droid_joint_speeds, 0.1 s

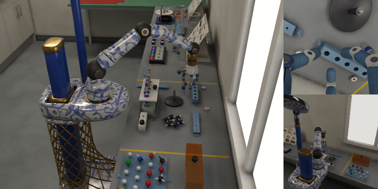R joints -31 51 -15 71 14 60 -78, 589 225 141, -1 0 -100, -4 100 0, 39, tips 0 -28 146, 24 14 147, -24 14 147. Torso joints 581. Base. Camera 509 -1464 1173, -11 83 -55, 99 12 -1

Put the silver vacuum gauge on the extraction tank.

[0.00, -0.04, 0.00, 0.06, 0.00, -0.03, -0.01, 0.72, 0.000, 0.000, 0.000, 0.000, 0.000, 0.000, 0.000, 0.000, 0.000, 0.000, 0.009, 0.231, 0.00]
